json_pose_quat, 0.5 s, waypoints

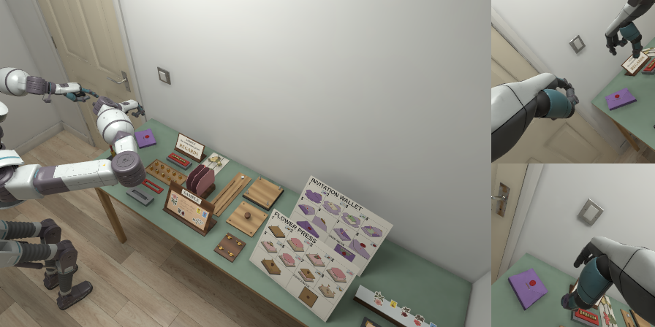R 748 -52 263, 25 2 -97, 96 11 25, 49, tips 21 11 153, 21 105 154, 8 54 93. L 602 235 294, 33 1 -94, -93 15 -33, 0, tips 45 -96 117, 40 -136 150, 8 -50 80. Base. Camera 95 -1451 1466, 51 45 -73, 69 -72 4
{"right": {"position": [0.748, -0.052, 0.263], "rotation": [0.086, 0.660, 0.741, 0.091], "gripper": 0.049, "thumb": [0.021, 0.011, 0.153], "index": [0.021, 0.105, 0.154], "middle": [0.008, 0.054, 0.093]}, "left": {"position": [0.602, 0.235, 0.294], "rotation": [0.131, -0.642, 0.748, -0.105], "gripper": 0.000, "thumb": [0.045, -0.096, 0.117], "index": [0.040, -0.136, 0.150], "middle": [0.008, -0.050, 0.080]}, "base": [0.000, 0.000, 0.000]}

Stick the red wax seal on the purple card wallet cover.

{"right": {"position": [0.687, -0.118, 0.283], "rotation": [0.111, 0.652, 0.740, 0.122], "thumb": [0.022, 0.011, 0.153]}, "left": {"position": [0.602, 0.235, 0.295], "rotation": [0.131, -0.642, 0.748, -0.104], "index": [0.040, -0.135, 0.150], "middle": [0.008, -0.049, 0.081]}}
